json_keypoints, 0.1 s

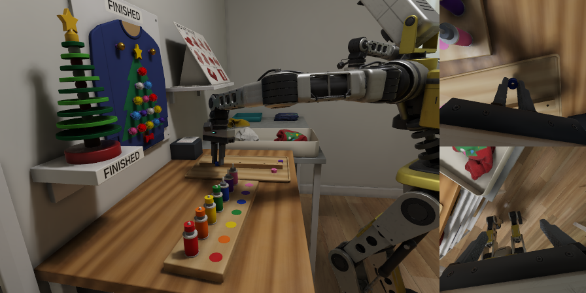R 307 -151 245, 0 0 -100, 0 -100 0, 110. L 436 512 60, -3 11 -99, 96 29 0, 20. Base. Camera -279 989 356, 80 -54 -27, -58 -82 -5
{"right": {"points": [306.5, -150.6, 364.8, 306.5, -85.6, 244.8, 306.5, -215.6, 244.8]}, "left": {"points": [439.8, 498.6, 179.5, 454.9, 518.2, 60.4, 416.8, 506.5, 60.3]}, "base": [0.0, 0.0, 0.000]}

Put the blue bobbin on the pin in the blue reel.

{"right": {"points": [306.4, -150.7, 364.8, 306.5, -85.6, 244.8, 306.5, -215.6, 244.8]}, "left": {"points": [406.4, 516.6, 194.4, 418.6, 533.9, 75.3, 389.0, 529.4, 75.4]}, "base": [-0.1, 0.0, 0.000]}
